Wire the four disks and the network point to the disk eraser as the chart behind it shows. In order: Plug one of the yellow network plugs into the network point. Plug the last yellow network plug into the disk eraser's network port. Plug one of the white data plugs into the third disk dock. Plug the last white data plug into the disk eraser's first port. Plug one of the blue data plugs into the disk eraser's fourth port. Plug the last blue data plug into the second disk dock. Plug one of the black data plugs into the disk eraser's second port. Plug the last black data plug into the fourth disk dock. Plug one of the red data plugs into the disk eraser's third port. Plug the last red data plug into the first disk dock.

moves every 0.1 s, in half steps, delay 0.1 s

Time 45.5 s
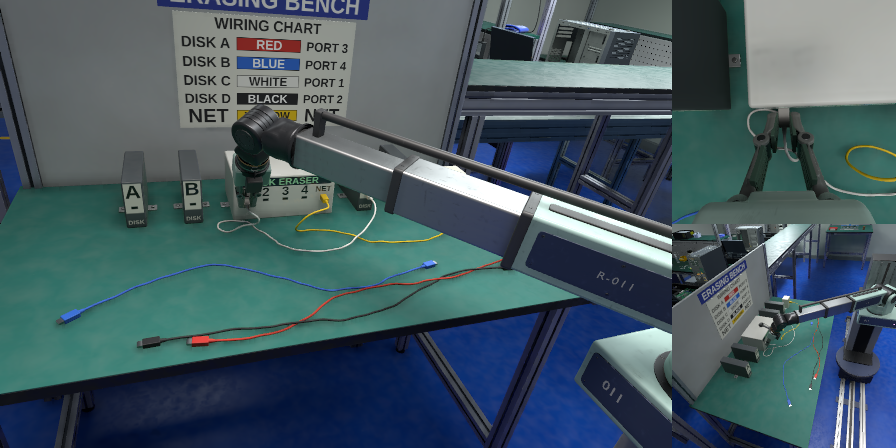C530 R464623482485589544595500533014e494574445

R503500497
hold
hold
R501500501
R499500504500502500516
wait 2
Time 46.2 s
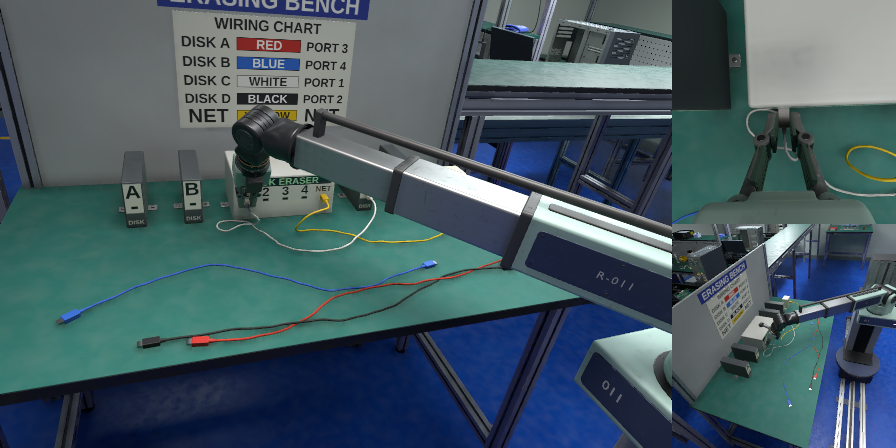C530 R464623482485588544595500532025e494574445

hold
R501496499
R508482488499502499500
R521466478499508499500
R551460466499522499500
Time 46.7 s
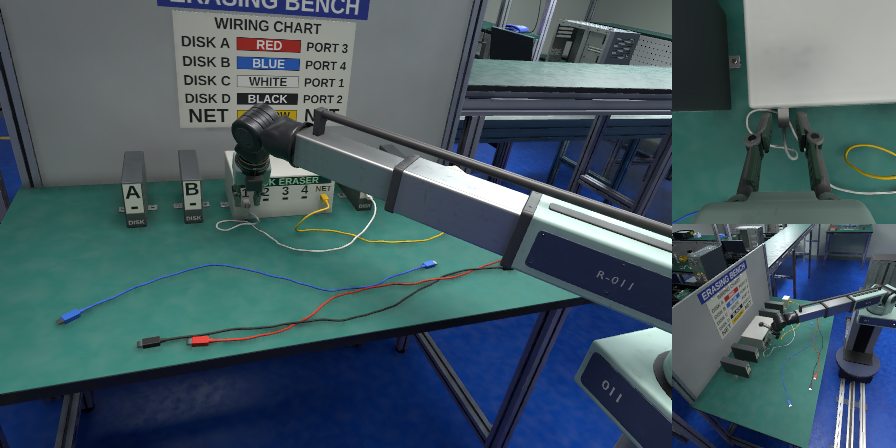C530 R465621481486589544595500531030e495572444

R584464458499534499500
R611474456497544500500
R622484459497548500500
R625494461497550500500
R625498464496548499500
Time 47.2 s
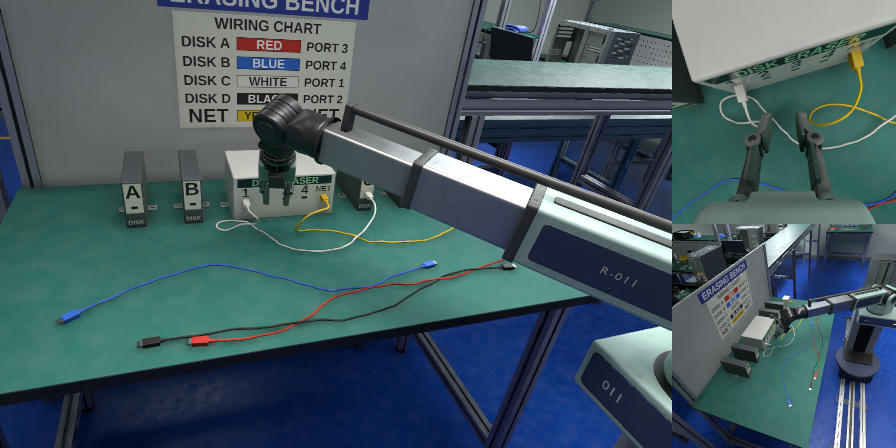C530 R486615472499589545600500501030e509567435

R626502466496548499500
R626504466496548499500
R626506466497548500500
R626506466497548500500
R628508467496548502500
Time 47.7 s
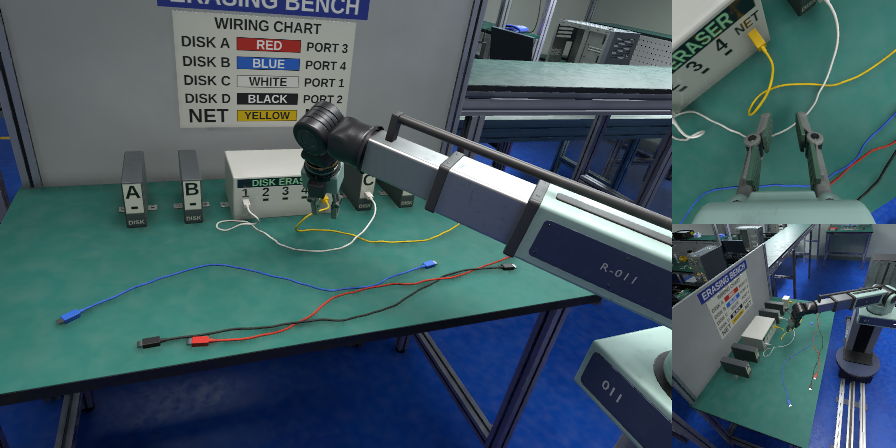C530 R513616465514591540594500467030e527567430

R627510468496550502500
R627512468496550502500
R625514467497548500500
R625516467497548500500
R624518469496548502500
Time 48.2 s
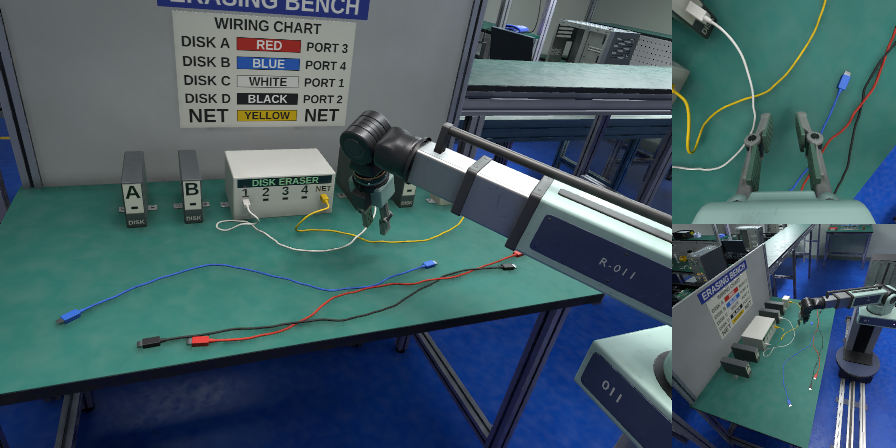C530 R543619458526592529574500433030e546569427

R620524473497548503500
R611530476497544503500
R586532482499534501500
R556530490500524500500
R528522496
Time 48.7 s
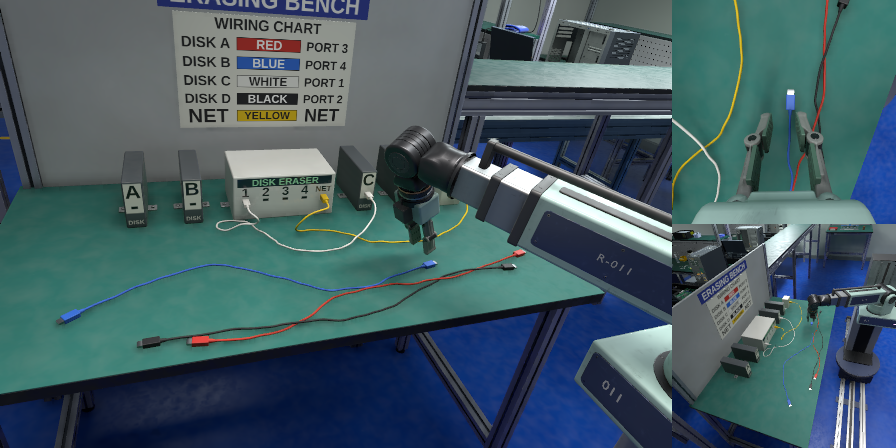C530 R561625454531593521555501416030e563574427

R511512500500506500500
hold
hold
hold
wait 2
R506518503
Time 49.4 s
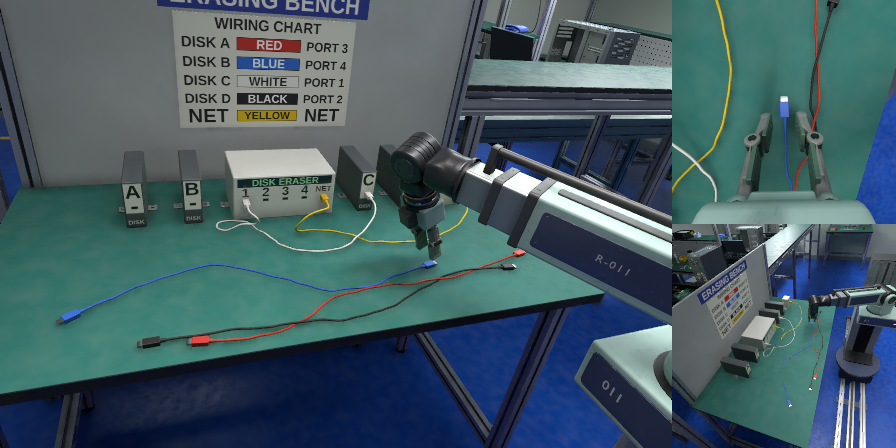C530 R563626454531593520552501415030e564575427

R509536505
R509544505
R506540503499502499500
R501530501
R501522501
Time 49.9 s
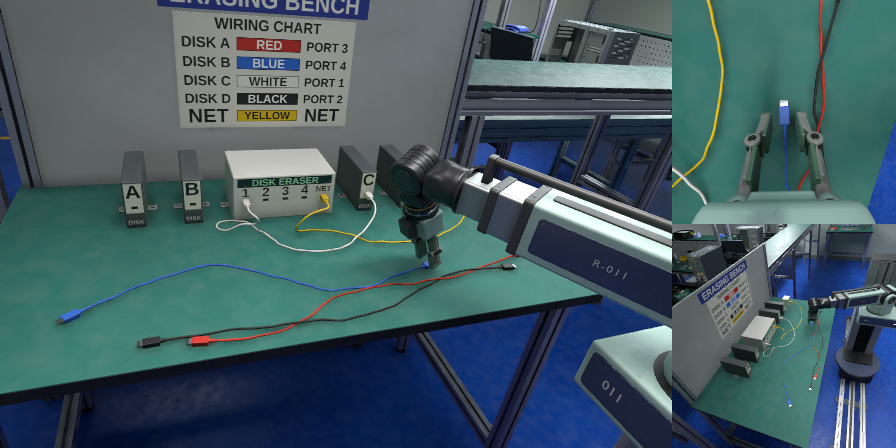C530 R564633455532593519552500415030e565581428

R500512500500500500500
hold
hold
R500500500500500500470
hold
hold
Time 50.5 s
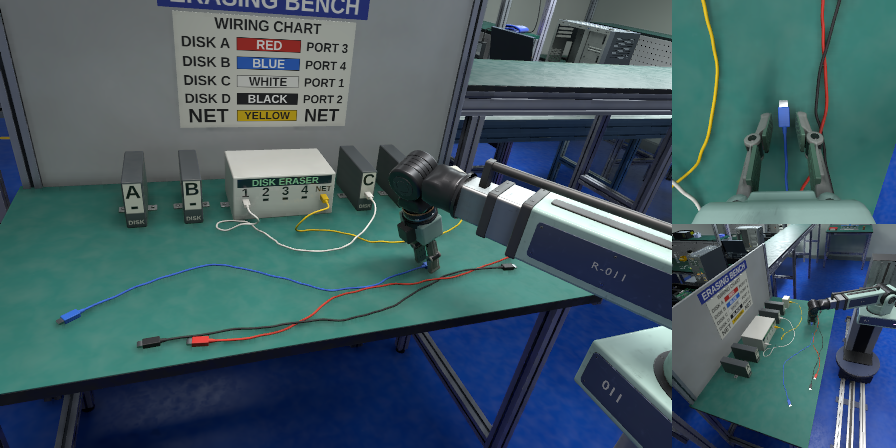C530 R564635455532593519552500415030e565583428

hold
hold
hold
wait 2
R499480501500494500500
R494460503500486500500
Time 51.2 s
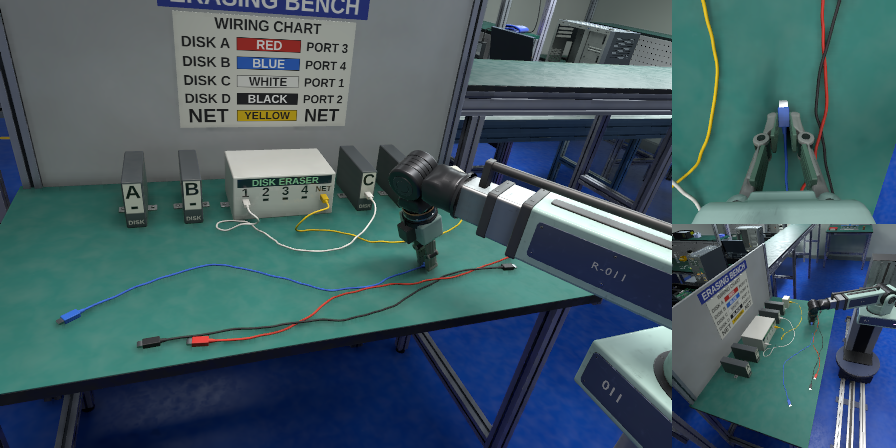C530 R564634455532593520553500415014e565582428

R480438506500472500500
R464430512500462500500
R444434518500456500500
R427446525500454500500
R416460528500452500500
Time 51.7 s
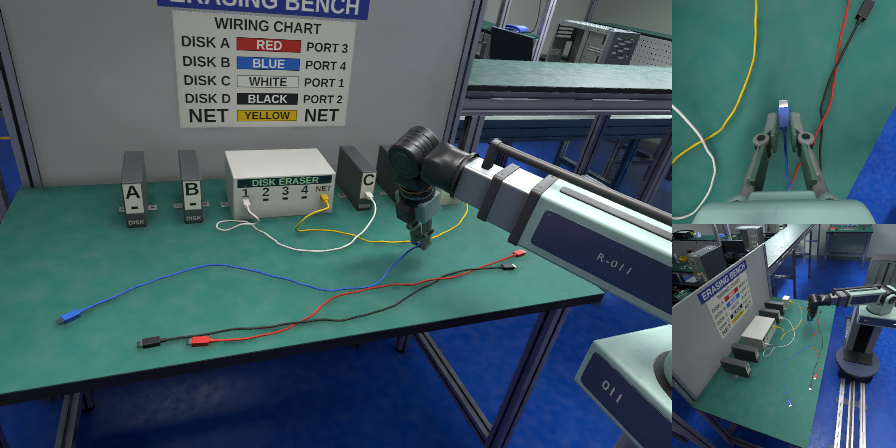C530 R556621458526593527573500431014e561571427

R409472529500452500500
R406482532501452501500
R405490531501452501500
R405494531501452501500
R406498532500452500500
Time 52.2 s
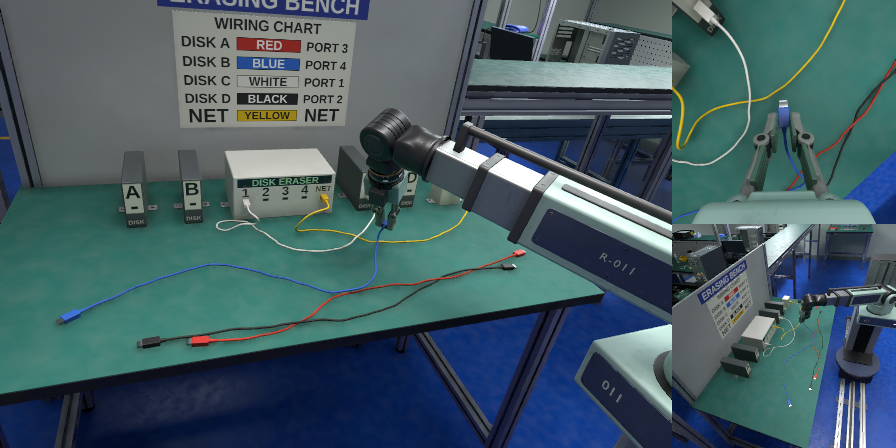C530 R534617465514593535593500464014e548568430

R405500534500454500500
R406502535500454500500
R406504538500452500500
R408508539500452500500
R411510545500452500500
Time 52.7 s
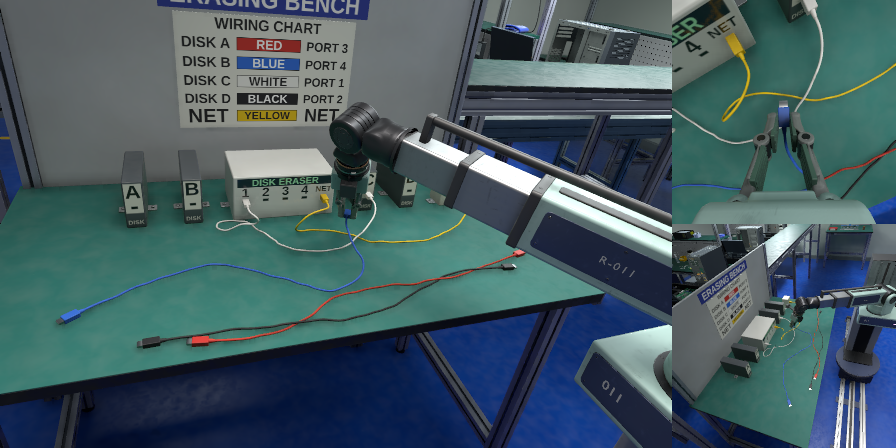C530 R514618472501593537600499498014e535568436

R415514549501454501500
R426518557500454503500
R438522560500456503500
R458524553500466500500
R474520542500476500500
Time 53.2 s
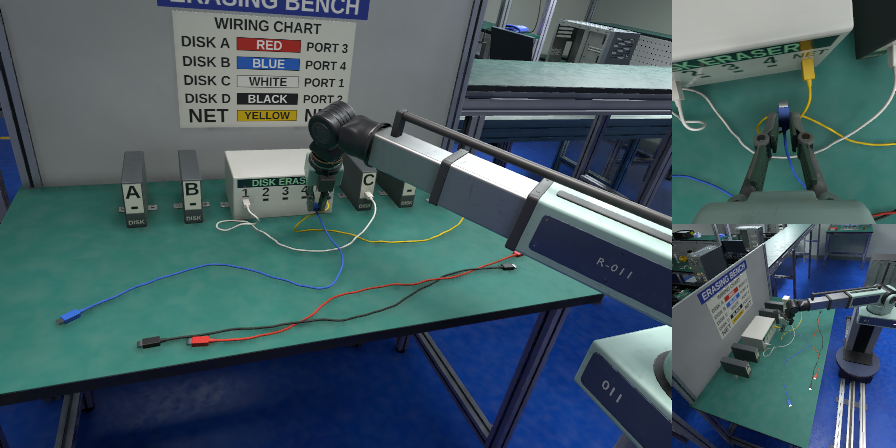C530 R501622483490593536596500527014e526571448

R488512524
R496506513
hold
hold
hold
hold
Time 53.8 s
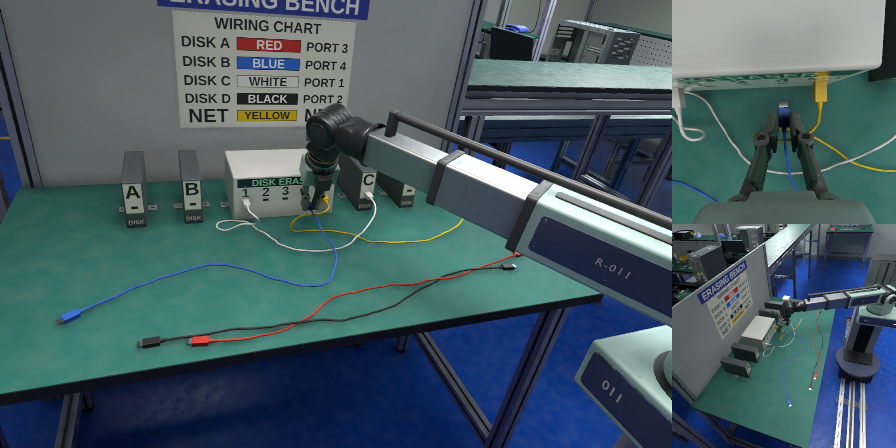C530 R499623486488593536595500532014e526572451

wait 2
R496500513
R491500527
R489500531
R491500527
R495500520
R495500517
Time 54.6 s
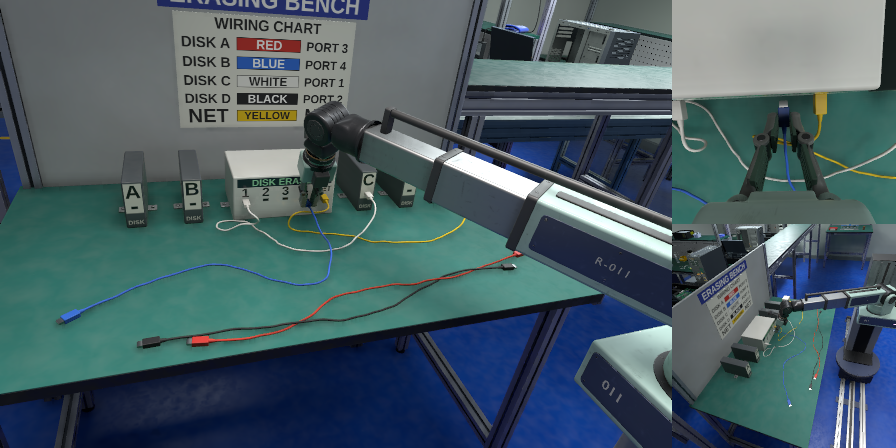C530 R498623491488593535595500532014e524572456

R495500517
R493502521
R492502526504498501500
R491502527
R489504526
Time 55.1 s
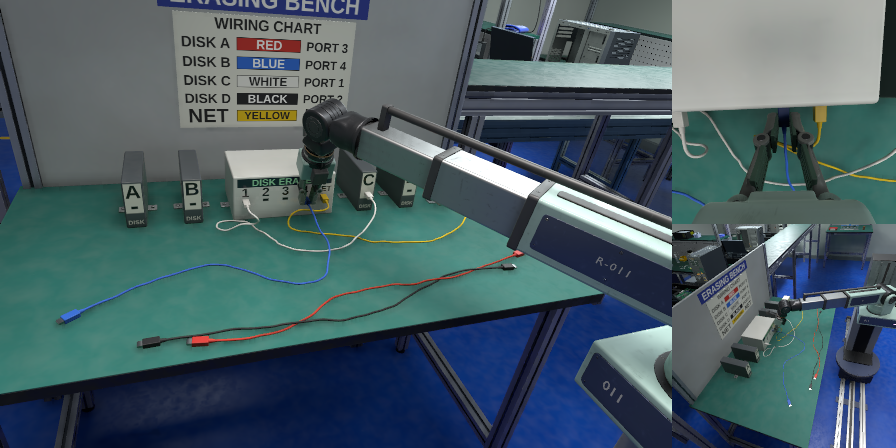C530 R497623493488593534595500533014e523572458

hold
R493502519506500503500
hold
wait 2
R495502511504502501500
R497502506503502500500
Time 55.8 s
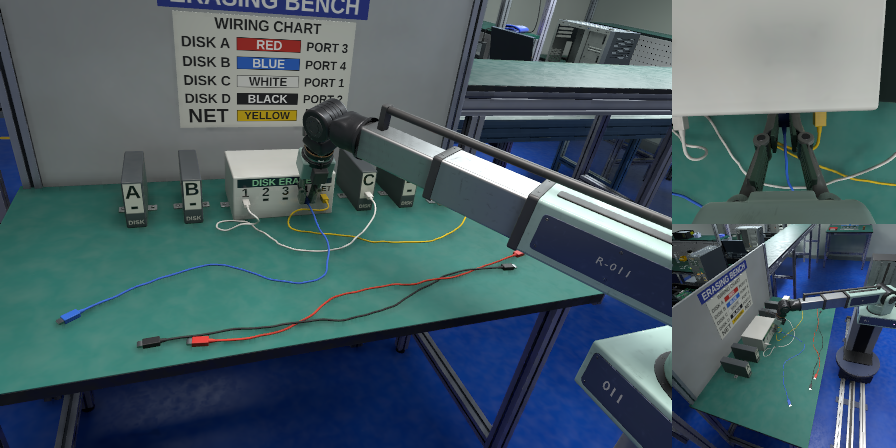C530 R497623493488593535595500533014e523572458

R499500501
R500500497500500500500
R501500496
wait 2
R500500500
R500500503500500500516
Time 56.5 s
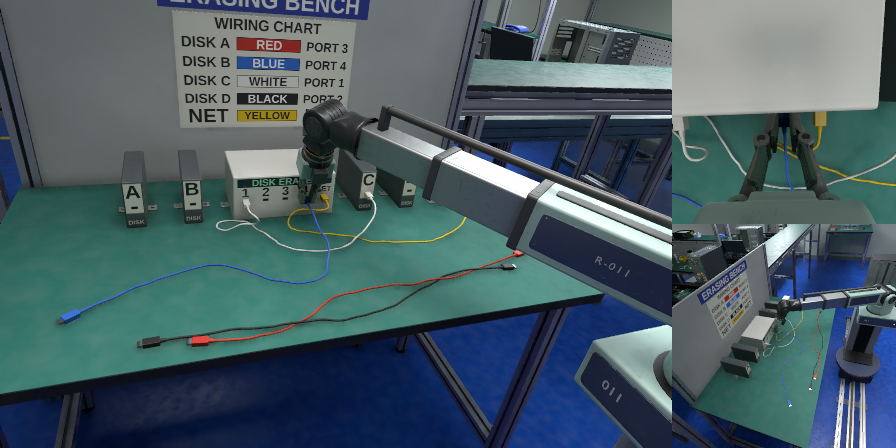C530 R497623493488593535595500532014e523572458

R499500504
hold
hold
R500496497
R500482489500496500500
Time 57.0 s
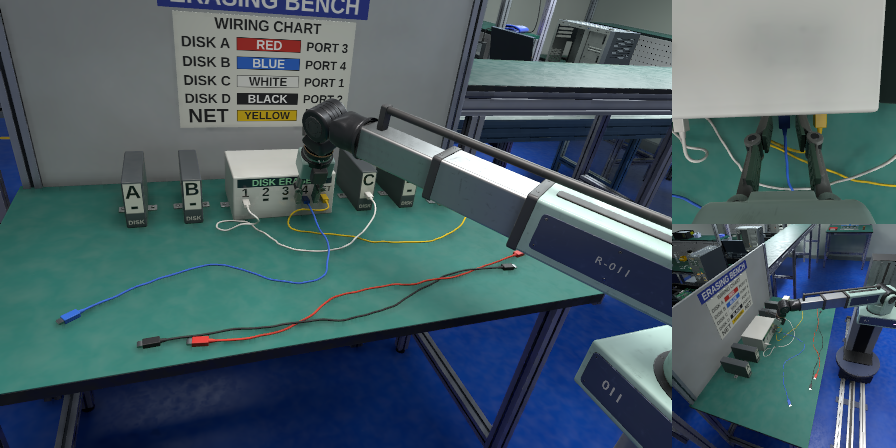C530 R497623494488593535595500533030e523572458

R497464477500490500500
R480458457500478500500
R463462440503466500500
R446476429503458500500
R437484427501454501500
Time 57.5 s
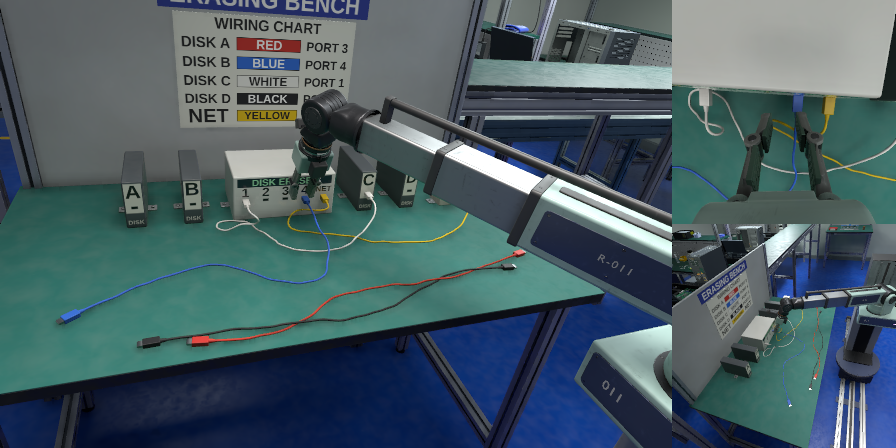C530 R492616485482592534588500548030e522566451

R433490428501452501500
R430494428501452501500
R430496428501452501500
R430498428501452501500
R430500428500452503500
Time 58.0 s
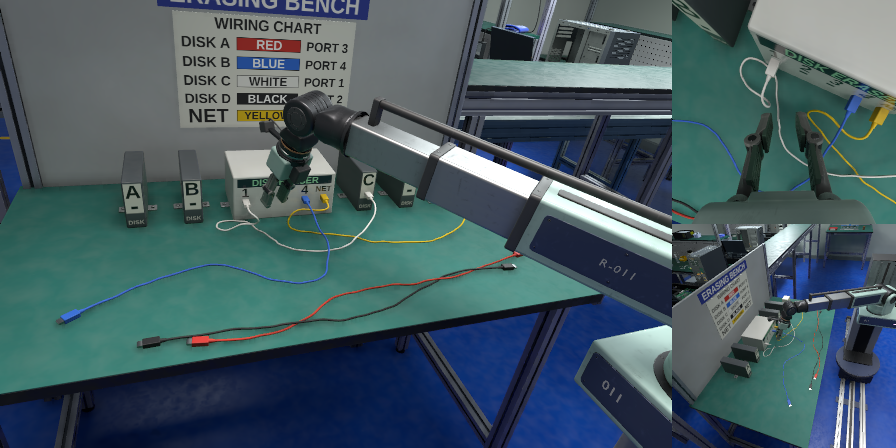C530 R477615469471592526566499575030e515565441

R430502428500452503500
R429504430500454503500
R429504430500454503500
R429504430500452503500
R429504430500452503500
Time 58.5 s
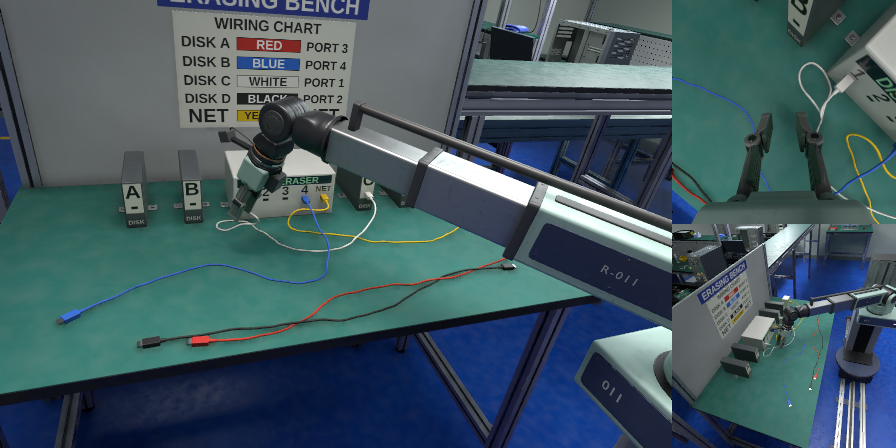C530 R462615454462591515536500593030e506566434

R429504430500452503500
R430504428500454503500
R430504428500454503500
R430504428500452503500
R429506430500452503500
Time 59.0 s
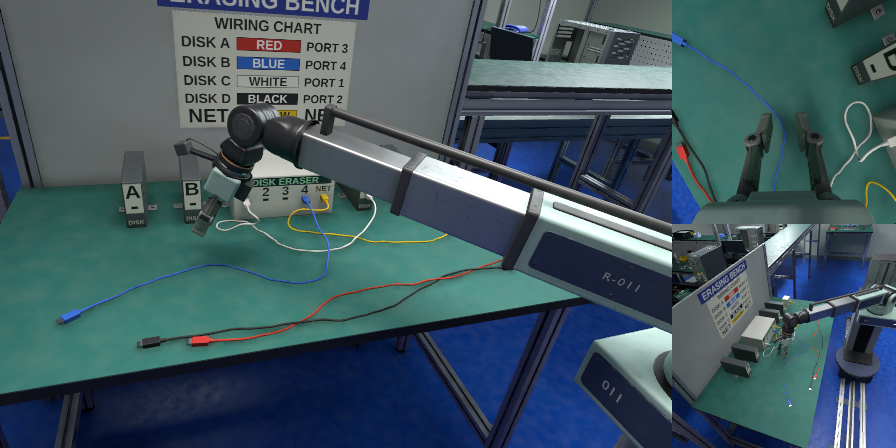C530 R447616439458591501502500600030e494567428

R429506430499452501500
R430506428499454501500
R432506430499454501500
R432508430500452503500
R430510431499452501500
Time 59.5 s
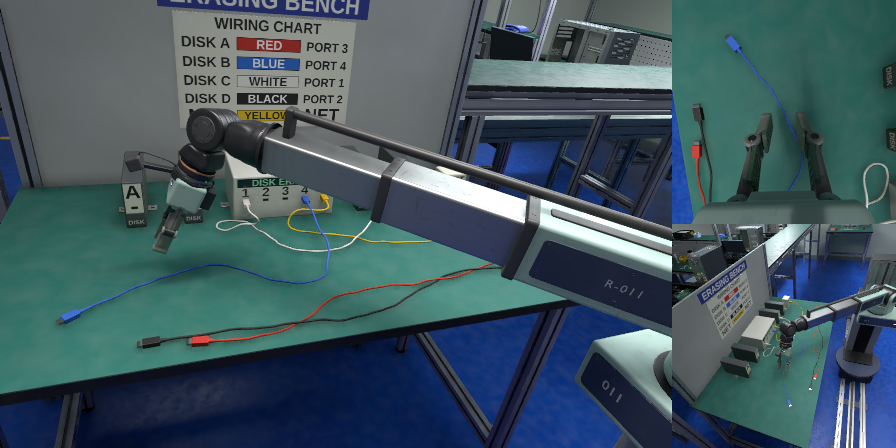C530 R432618424459590486468500595030e479568423

R432510430499452501500
R430510428499454501500
R432512430497454503500
R432516430497454503500
R436522434499454501500
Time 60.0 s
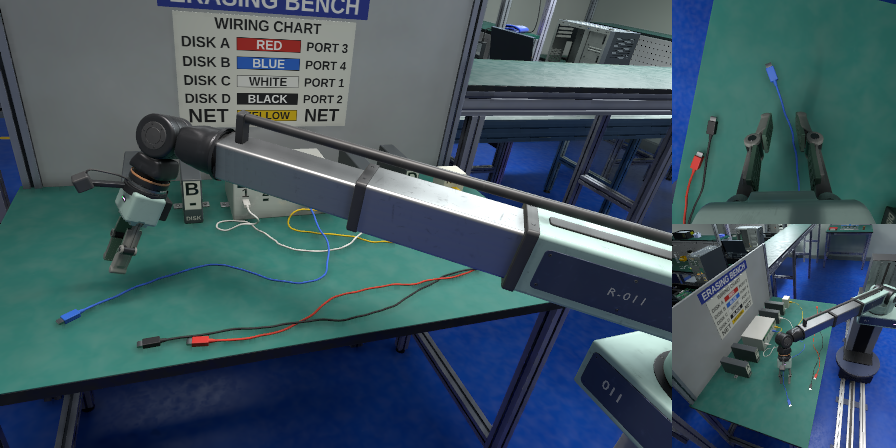C530 R418620409465589472437500578030e462571417

R442526439499456501500
R453528450499466501500
R469528468499476501500
R484518482499486501500
hold
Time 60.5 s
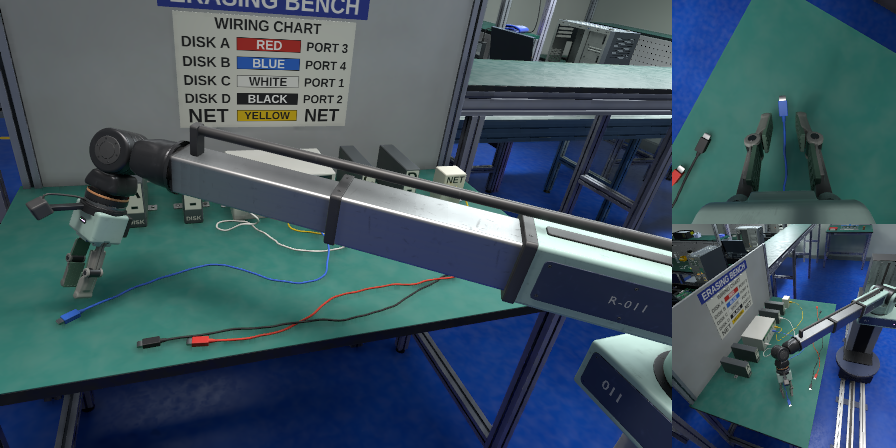C530 R409626399472589463420500560030e449576413

hold
hold
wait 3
R497518494
R496536490
R496546490
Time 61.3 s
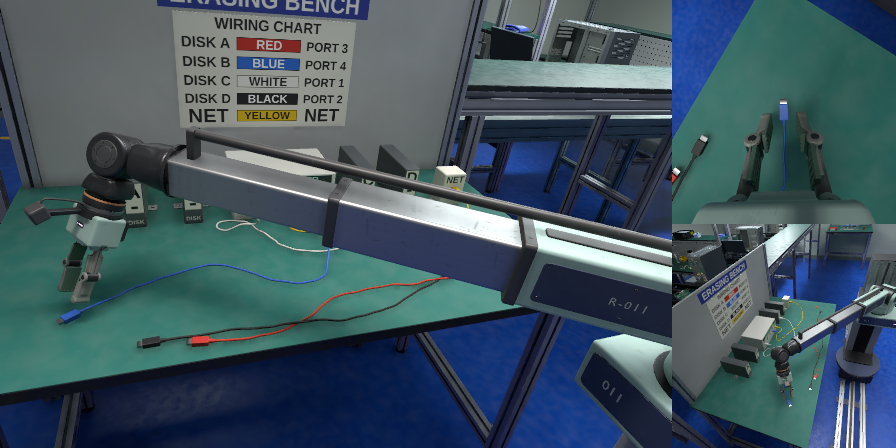C530 R408629398472589463420500560030e448578412

R496542496
R499530499
R500520500
R500512500
hold
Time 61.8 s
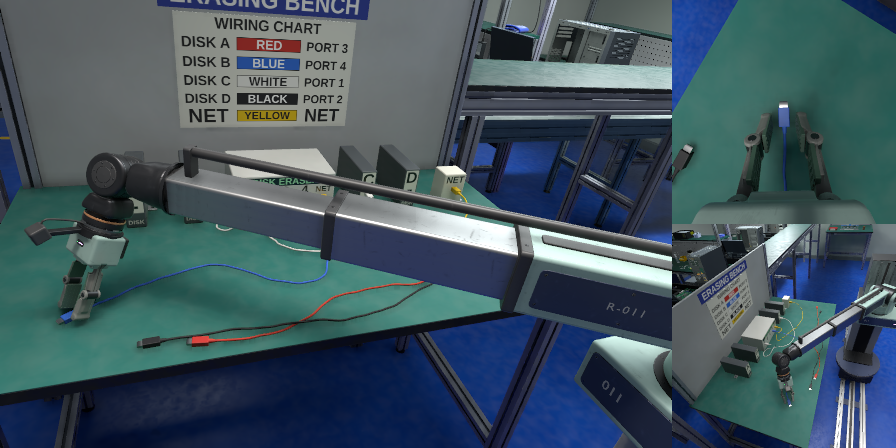C530 R408635397472589463420500560030e448584412

hold
R500500500500500500470
R500500500
hold
hold
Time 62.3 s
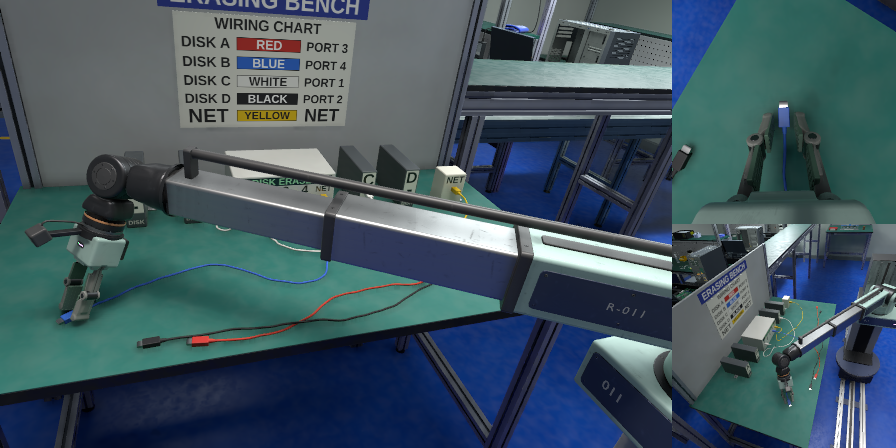C530 R408635397472589463420500560014e448584412

hold
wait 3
R501486501500506500500
R502472504500514500500
R507462515500526500500
R513462527500538500500
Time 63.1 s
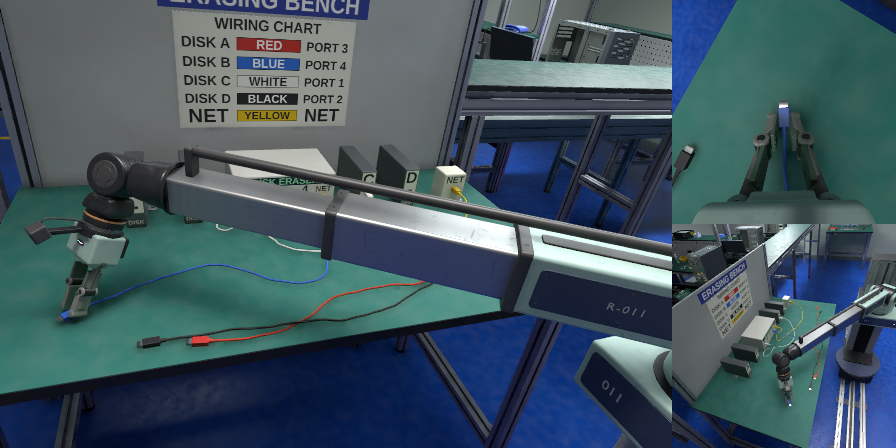C530 R408632398470589464423500564014e450581412

R519466538500544500500
R522472543500546500500
R525480546500546500500
R525484549500548500500
R527488550500548500500
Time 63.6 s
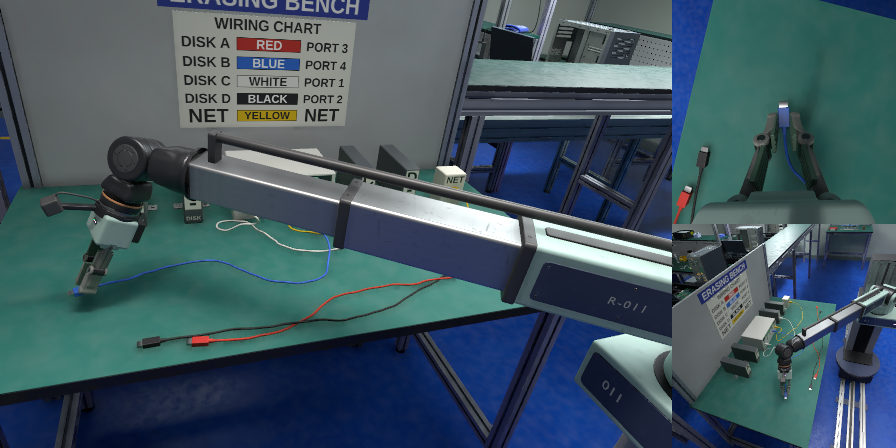C530 R412626406461589475447500585014e460576413

R527490550500548500500
R527492550501546501500
R528492552500546500500
R528492552500546500500
R528494552500546500500
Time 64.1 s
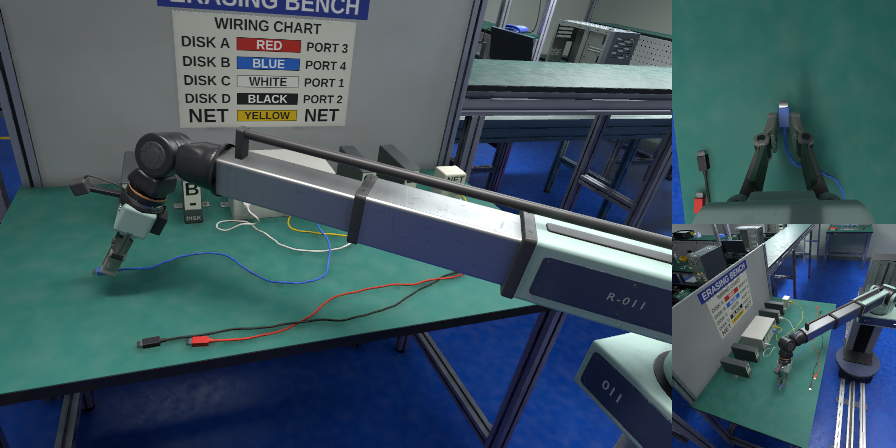C530 R418624417455589490479500598014e468575415

R527496550501546499500
R528498552501548499500
R528498552500548500500
R528498552501548501500
R528498552501546501500
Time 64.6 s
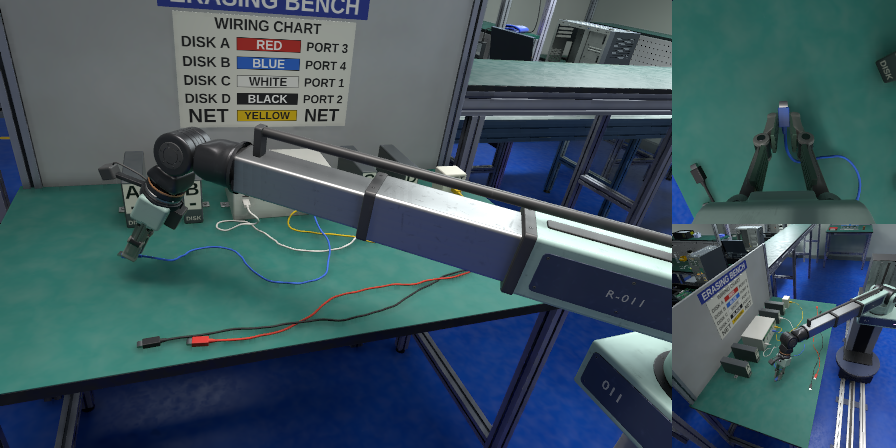C530 R424623429454589508517500599014e474574417

R528498552500546500500
R528498552500546500500
R528498552500546500500
R528498552501546499500
R527498553501548499500
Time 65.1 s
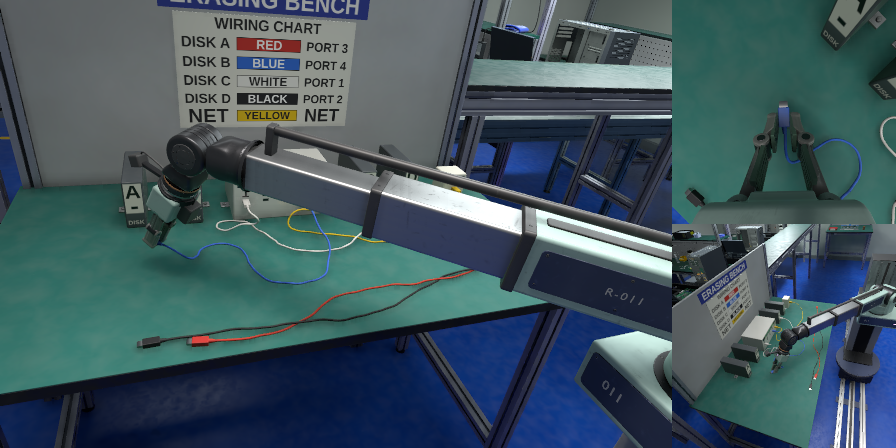C530 R430623440459589523549500587014e477574419

R527500553501548499500
R525500552500548500500
R524500553500546500500
R524500553500546500500
R523500555500546500500
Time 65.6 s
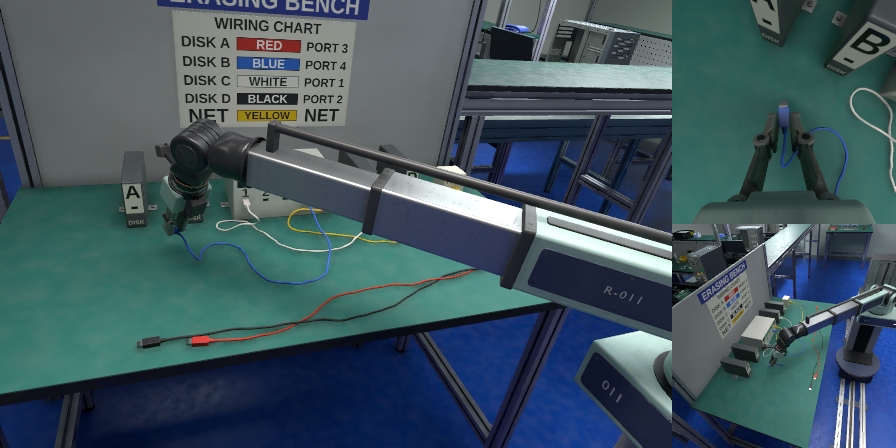C530 R435623450469589534574500568014e476574423

R520500555500546500500
R517500555500546500500
R511502552500544500500
R505502544500534500500
R501504534501524499500
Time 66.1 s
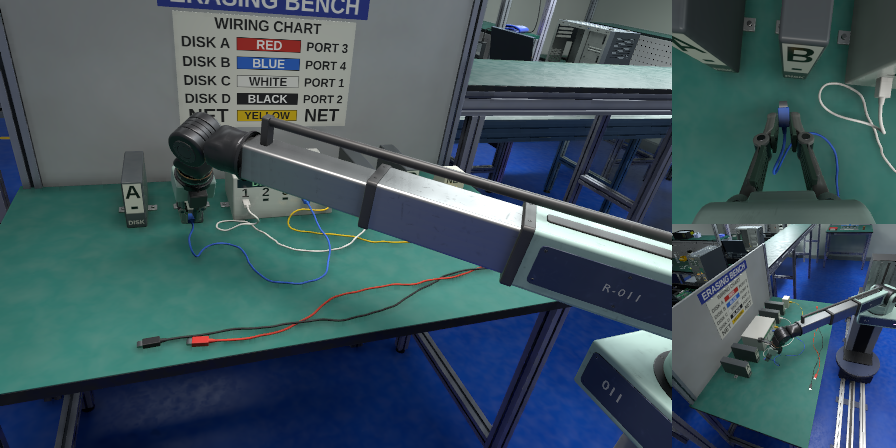C530 R439623461481589542592500540014e472574429

R498502520
R499500510500506500500
R500500503500502500500
hold
hold
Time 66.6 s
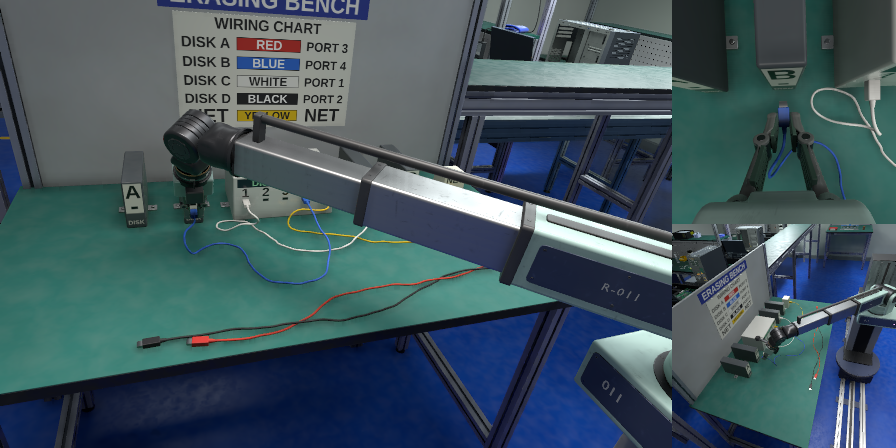C530 R439623465485589544595500532014e470574431

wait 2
R495500514
R492500526
R491500530
R492500526
R493498519
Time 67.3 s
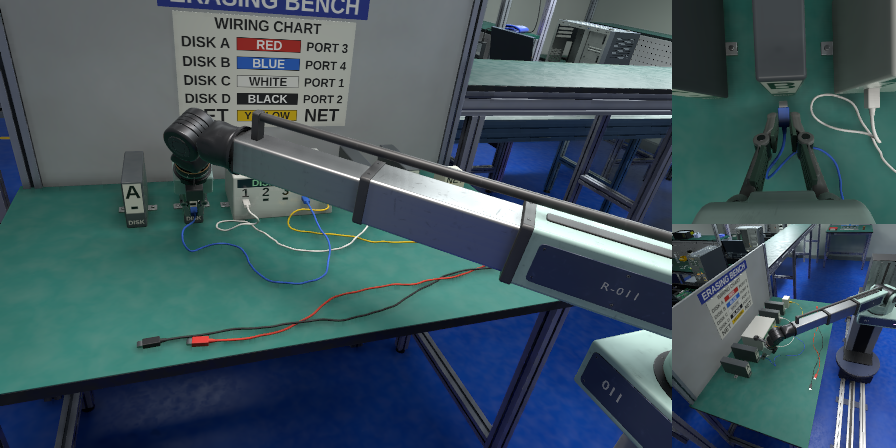C530 R437623469485589544595500532014e469574434

R493500519
R493500519
R493500521503500500500
R492502526506500503500
R491502527
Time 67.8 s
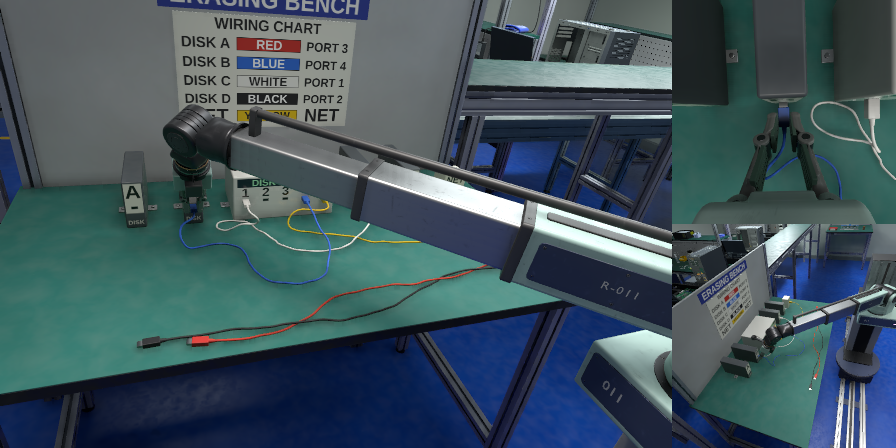C530 R437623471486589543595499532014e467574437

hold
hold
hold
R493502519
hold
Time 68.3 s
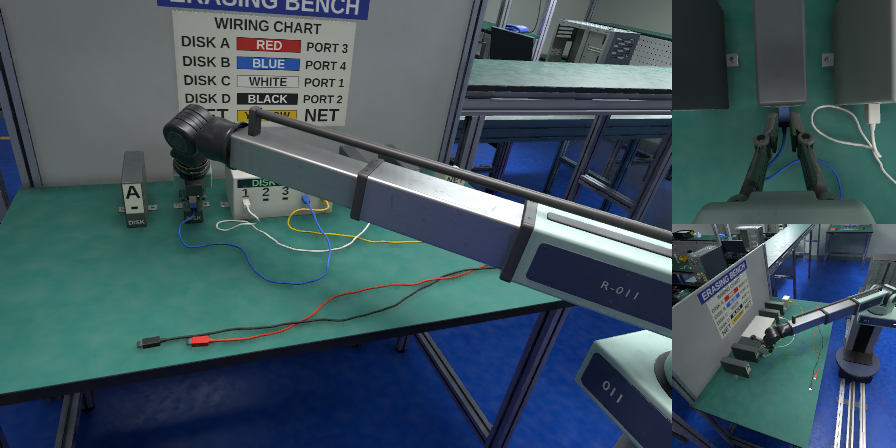C530 R436623472485589544595500532014e467574438

hold
R497502511
R497500506501500501500
R500500500
R501500499500500500500
R503500497
hold
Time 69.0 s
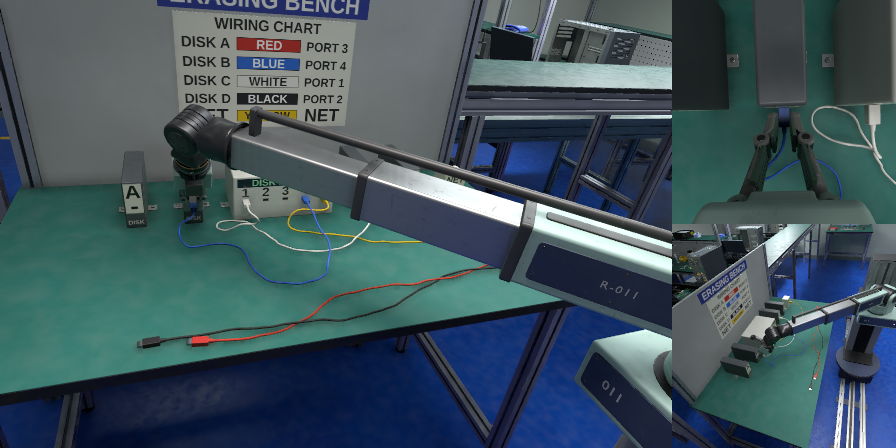C530 R436623472485588544595500533014e468574437

hold
R501500501
R499500504500500500516
hold
hold
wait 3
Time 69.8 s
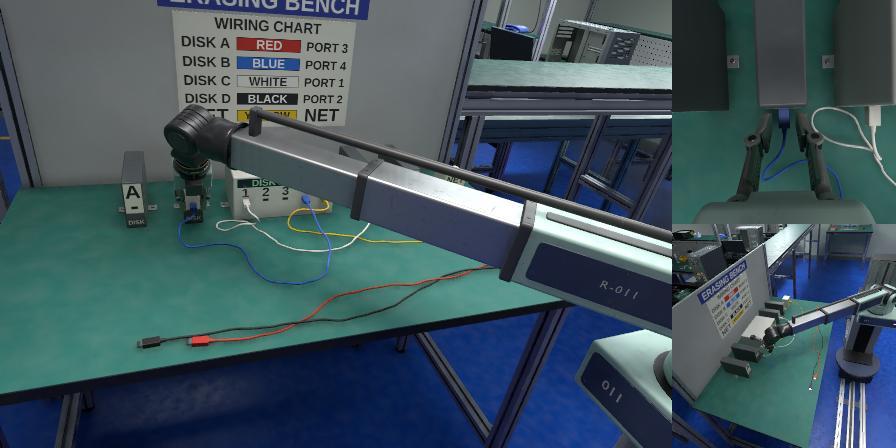C530 R436623473484588544595500533030e468574438

R501496499
R503482489500496500500
R508468474499490499500
R510462452499478499500
R512466435500466500500
R512476420500458500500
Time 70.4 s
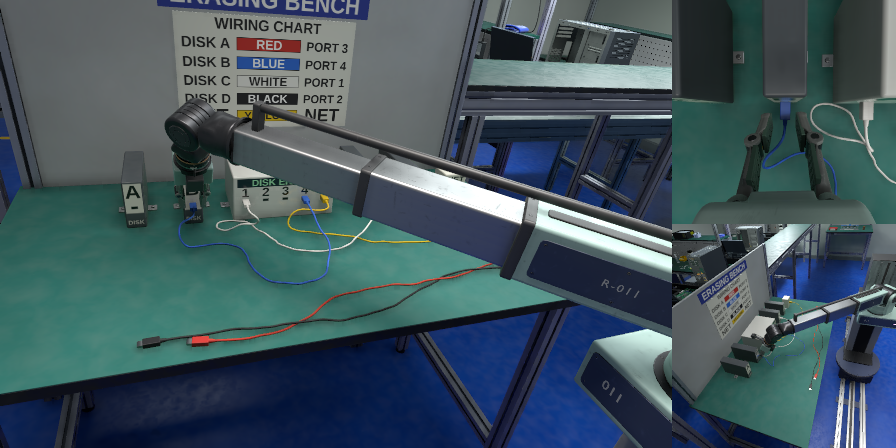C530 R437618468482589542592500540030e472569433

R512482412500454500500
R512490409500452500500
R512496409500452500500
R512500412500452500500
R510502411499452499500
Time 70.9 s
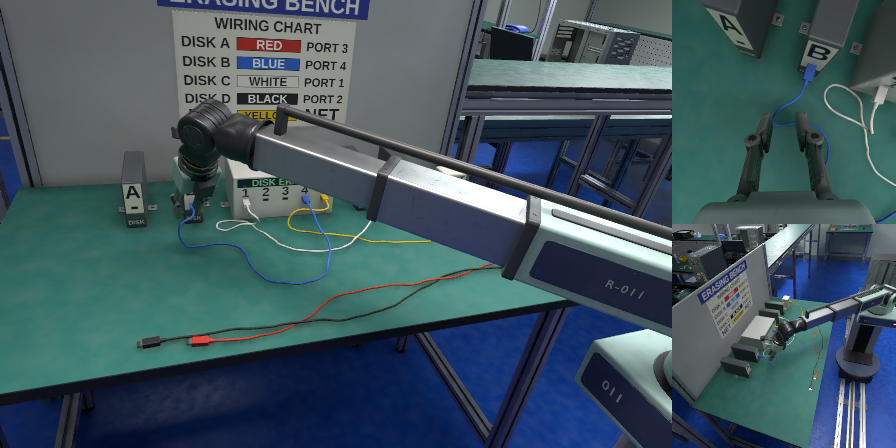C530 R440615449468589534573500568030e482567420

R510502411499452499500
R512504409499452499500
R512504409500452500500
R512506409500452500500
R512506409500452500500
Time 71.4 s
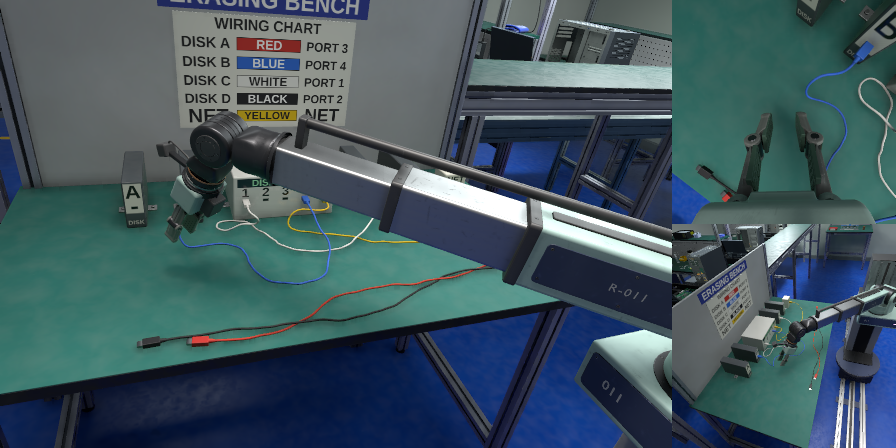C530 R442616430459589521545499589030e490568409

R512508412499454499500
R512508409499454499500
R510510411499452499500
R510512411500452500500
R510514411500452500500
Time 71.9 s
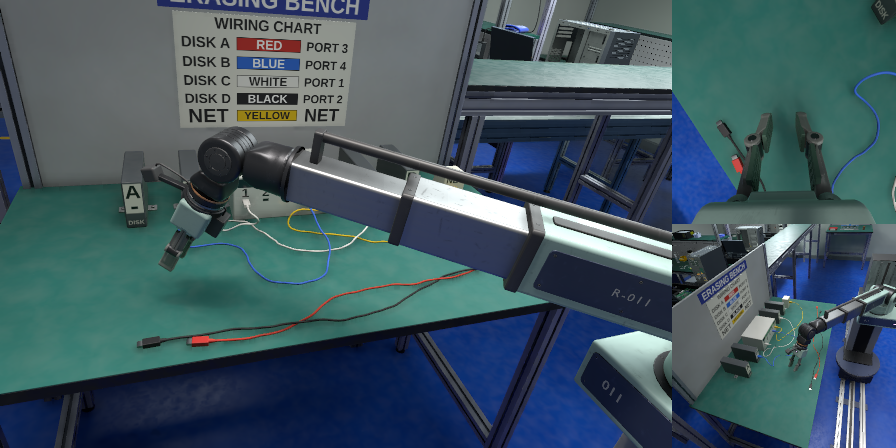C530 R445618409455589504508499600030e495569400

R510516411500452500500
R509518412499452499500
R508524416499454499500
R505528422499456499500
R501530441500466500500
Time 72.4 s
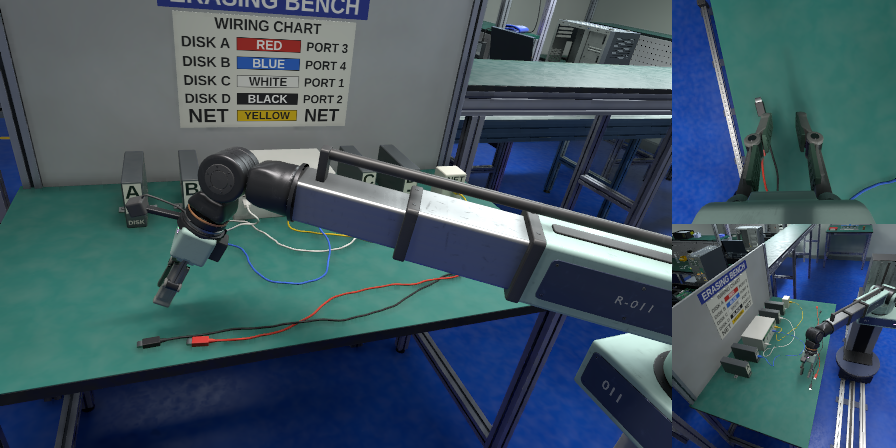C530 R447622392456589490477499597030e496573392

R498528462499476501500
R497520480499486501500
hold
hold
hold
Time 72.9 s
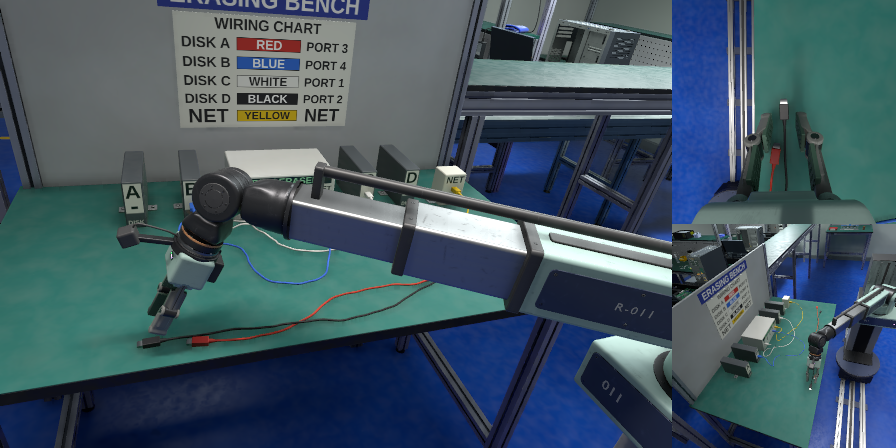C530 R447626386458589483463500593030e495577390

hold
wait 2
R496518499
R491534497
R490544496
R494540497
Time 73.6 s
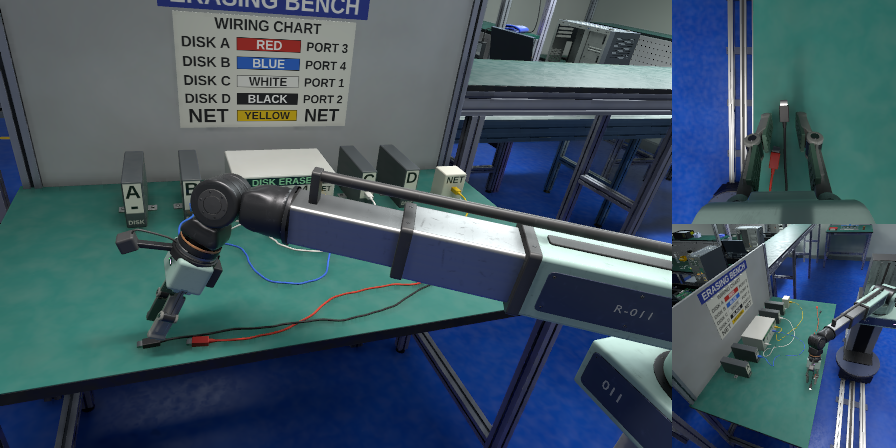C530 R446630385458589483463500593030e494580390

R499530499
R500522500
hold
hold
hold
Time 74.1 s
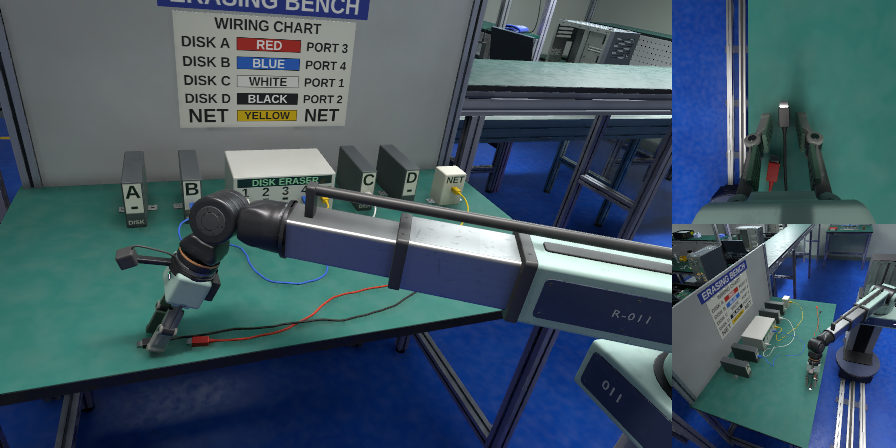C530 R445635385458589483463500593030e494584390

R500500500500500500470
hold
hold
hold
hold
hold
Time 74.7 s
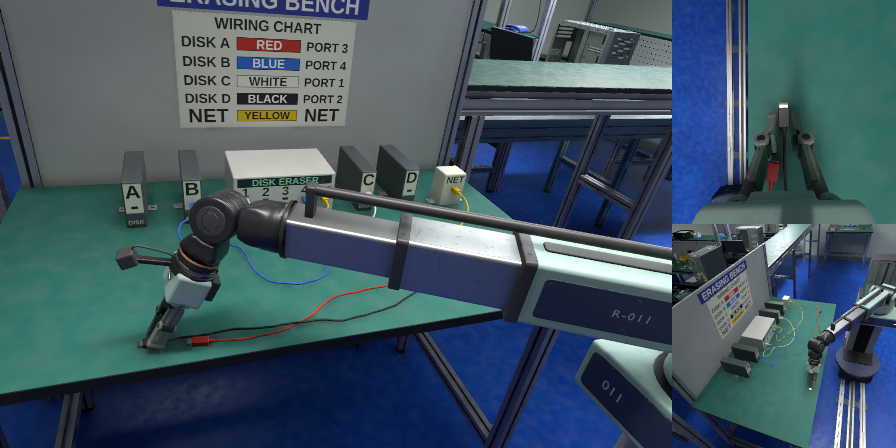C530 R445635385458589483463500593014e494584390

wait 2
R500480503500506500500
R503460508500514500500
R512438525500526500500
R521430545500538500500
R530436567500544500500
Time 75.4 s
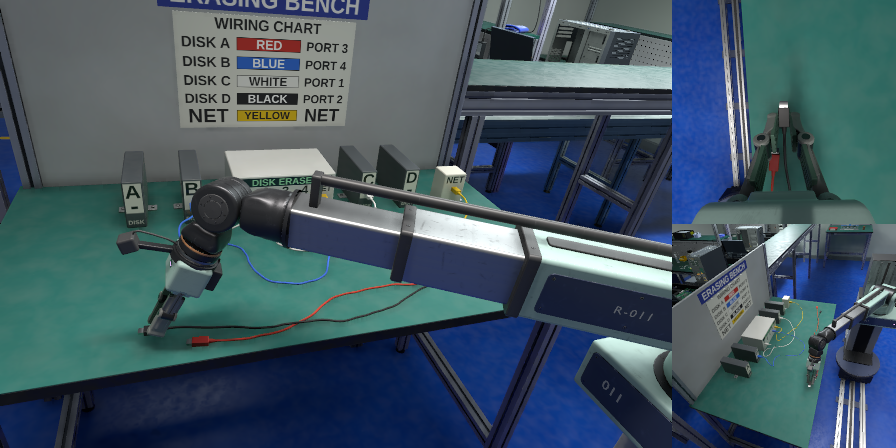C530 R447625390456589490479500598014e496577390

R536448581500546500500
R538464591500546500500
R541474597500548500500
R542482598500548500500
R544486596500548500500
